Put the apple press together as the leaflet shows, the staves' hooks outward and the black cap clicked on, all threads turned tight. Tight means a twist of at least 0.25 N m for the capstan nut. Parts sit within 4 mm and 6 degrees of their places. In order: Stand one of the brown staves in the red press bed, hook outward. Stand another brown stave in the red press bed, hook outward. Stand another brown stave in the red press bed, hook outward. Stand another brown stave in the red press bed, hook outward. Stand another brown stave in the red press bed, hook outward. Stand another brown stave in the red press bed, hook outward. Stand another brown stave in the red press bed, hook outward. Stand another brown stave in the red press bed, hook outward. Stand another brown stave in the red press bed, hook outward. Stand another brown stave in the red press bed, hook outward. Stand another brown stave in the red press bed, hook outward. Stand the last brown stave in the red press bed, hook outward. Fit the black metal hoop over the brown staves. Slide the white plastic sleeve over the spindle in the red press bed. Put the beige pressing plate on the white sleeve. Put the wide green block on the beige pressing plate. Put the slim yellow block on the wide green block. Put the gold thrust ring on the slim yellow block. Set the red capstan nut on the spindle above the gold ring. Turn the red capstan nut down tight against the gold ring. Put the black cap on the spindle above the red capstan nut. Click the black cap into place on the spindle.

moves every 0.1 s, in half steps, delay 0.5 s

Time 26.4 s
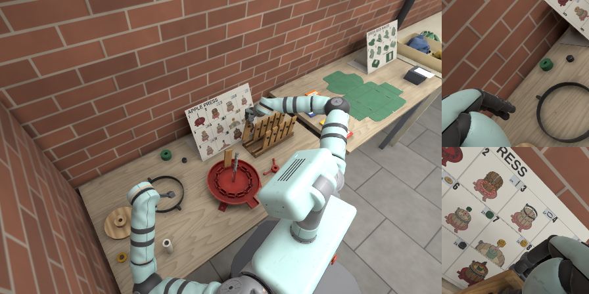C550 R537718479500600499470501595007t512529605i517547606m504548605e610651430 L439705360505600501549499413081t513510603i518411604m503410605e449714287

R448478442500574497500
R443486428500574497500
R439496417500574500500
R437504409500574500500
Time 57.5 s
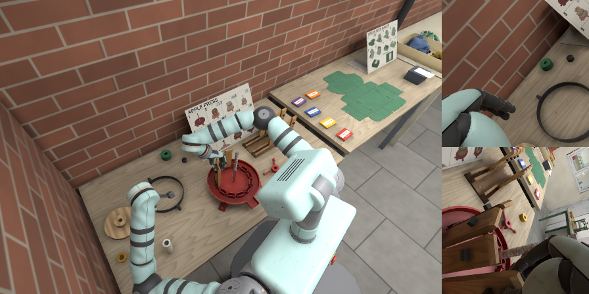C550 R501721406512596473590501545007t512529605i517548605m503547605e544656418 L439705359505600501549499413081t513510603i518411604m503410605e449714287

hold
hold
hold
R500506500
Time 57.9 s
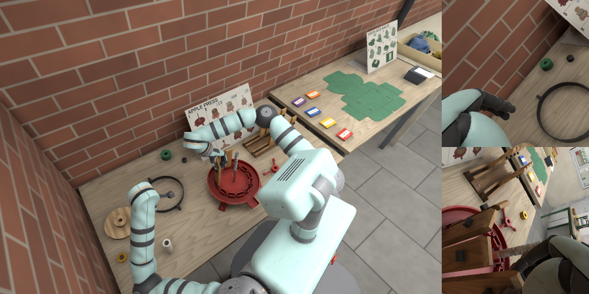C550 R502719406510595472590503543007t512529605i517549605m503547605e545655418 L439705359505600501549499413081t513510603i518411604m503410605e449714287

R500510500
R501512499
R501512499
R501510499
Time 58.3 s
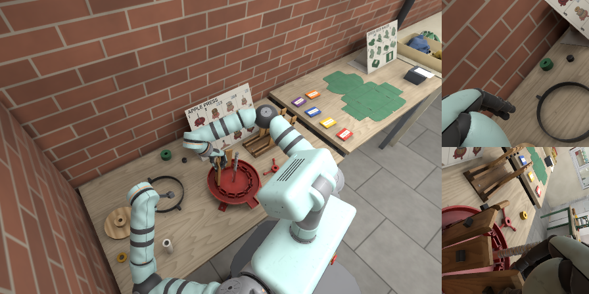C550 R502719406510595472590503543007t512529605i517549605m503547605e545655418 L439705359505600501549499413081t513510603i518411604m503410605e449714287

R503510500
R503514500
R501500499
hold
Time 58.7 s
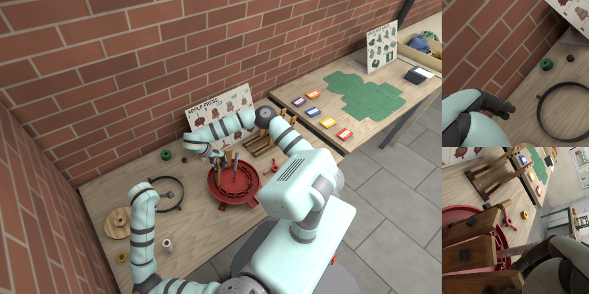C550 R501721406510595472590503543007t512529605i517549604m503547605e544657418 L439705359505600501549499413081t513510603i518411604m503410605e449714287

hold
hold
hold
hold
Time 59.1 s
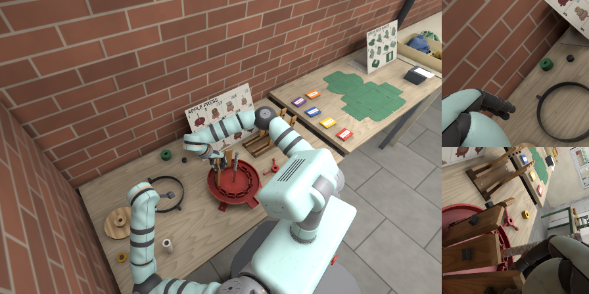C550 R501722406510595472590503543007t512529605i517549604m503547605e544657418 L439705359505600501549499413081t513510603i518411604m503410605e449714287

R503496500496498501500
R504490502493494501500
hold
R501498499
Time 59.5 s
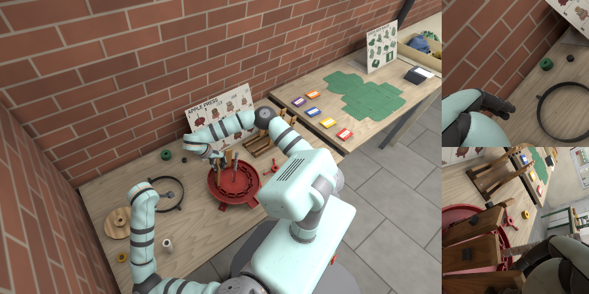C550 R501722406510595472590503543007t512529605i517549604m503547605e544657418 L439705359505600501549499413081t513510603i518411604m503410605e449714287

R501500499
hold
hold
R501504499
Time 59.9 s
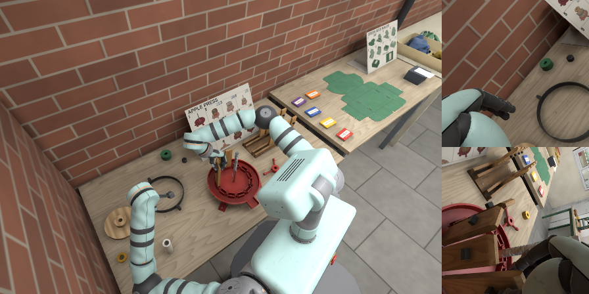C550 R501720407510594469589505545007t512529605i517549604m503547605e545656419 L439705359505600501549499413081t513510603i518411604m503410605e449714287

R501508499501500499500
R501510499
R501510499
R501512499
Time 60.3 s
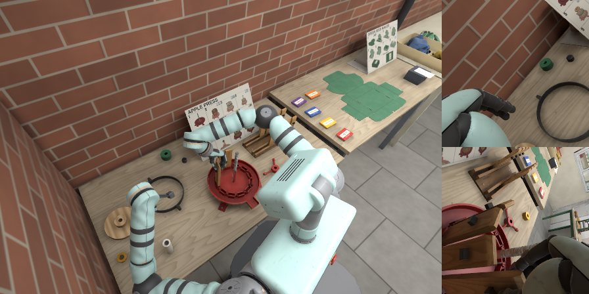C550 R501720407511594469589505545007t512529605i517549604m503547605e545656419 L439705359505600501549499413081t513510603i518411604m503410605e449714287

R503512500
R503512500t502512496i500496499
R501512499
R501510499
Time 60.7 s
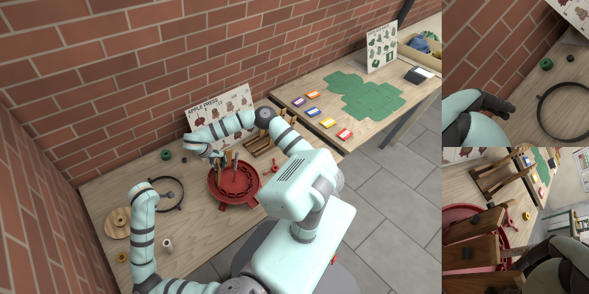C550 R501722407511595470589504545007t512529605i517549604m503547605e544657418 L439705359505600501549499413081t513510603i518411604m503410605e449714287

R501510499
R501512499
R503512500
R503512500
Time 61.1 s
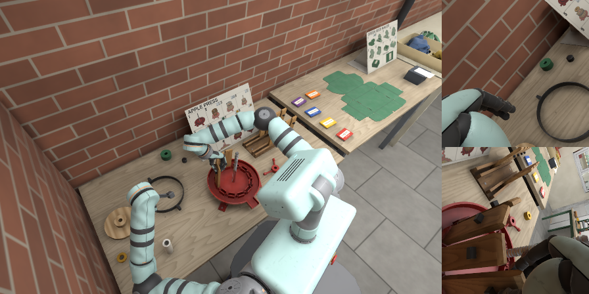C550 R501724407511595469589504545007t513529604i518549605m503547605e544658419 L439705359505600501549499413081t513510603i518411604m503410605e449714287

R501512499
R501508499
R501504499
R501502499
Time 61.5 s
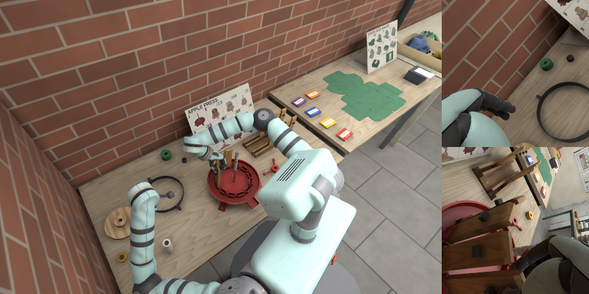C550 R501726407511595470589504545007t513529604i518549605m503547605e544660419 L439705359505600501549499413081t513510603i518411604m503410605e449714287

hold
R503502500
hold
hold
hold
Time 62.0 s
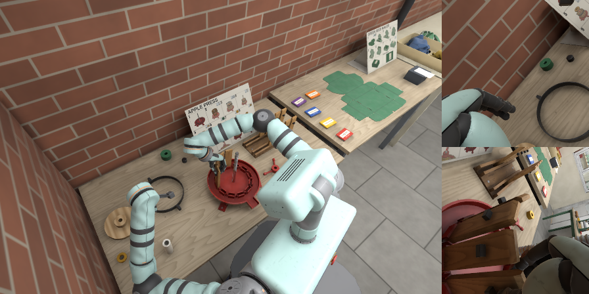C550 R501728407511595470589504545007t513529604i518549605m503547605e543661419 L439705359505600501549499413081t513510603i518411604m503410605e449714287

Rt500506498i500497499m500497498
Rt500501500i500499500m500499500
Rt500499500i500501500m500501500
Rt500499500i500502500m500502500
Rt500498500i500503500m500503500
Rt500498500i500503500m500503500
Rt500493500i500507500m500509500
Ri500505500
hold
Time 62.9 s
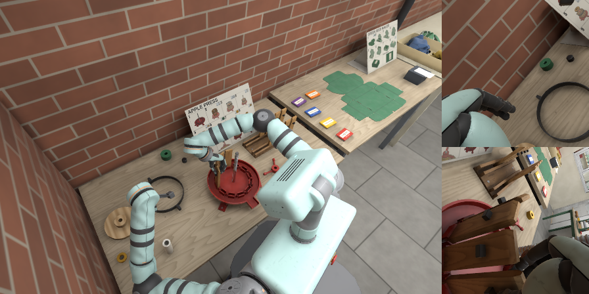C550 R501728407511595470589504545010t512527605i518551605m503548605e543661419 L439705359505600501549499413081t513510603i518411604m503410605e449714287

hold
Ri500501500
Rm501500500
hold
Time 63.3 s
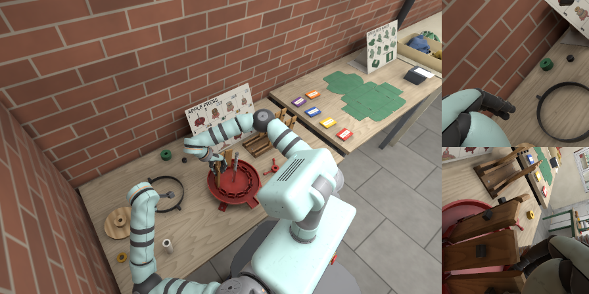C550 R501728407511595470589504545022t512522605i518557605m503556605e543661419 L439705359505600501549499413081t513510603i518411604m503410605e449714287

hold
R501488499
R501462499
R508448506500496500500
R519452521500488500500
R533464543500476500500
R553478568501458499500
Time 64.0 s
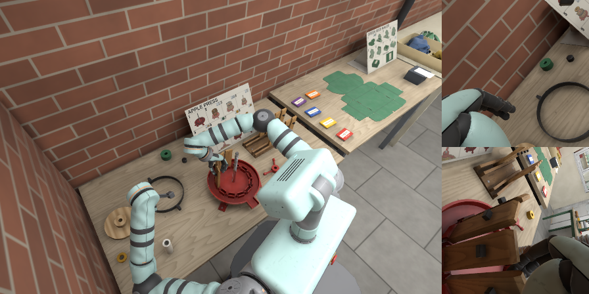C550 R501727407511595470589504545026t512520605i518558605m504558605e543660419 L439705359505600501549499413081t513510603i518411604m503410605e449714287

R566488586501444499500
R573496593501436499500
R576502593503434500500
R577506592503434500500e600488531
